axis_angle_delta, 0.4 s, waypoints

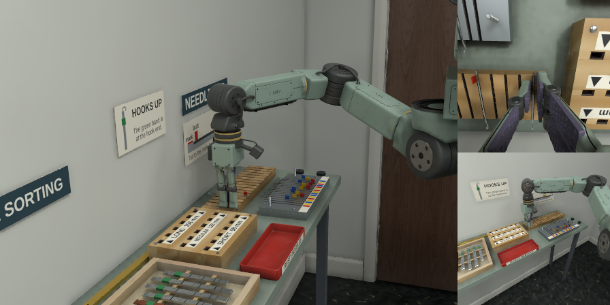R 690 93 47, 0 0 -100, -3 100 0, 8. Base. Camera 220 1232 523, 37 -89 -28, -93 -37 -3

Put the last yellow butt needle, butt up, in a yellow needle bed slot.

position: 0.0 0.0 0.0; rotation: 0.30 -0.95 0.03 0.1; gripper: 0.0
base: 0.0 0.0 0.0
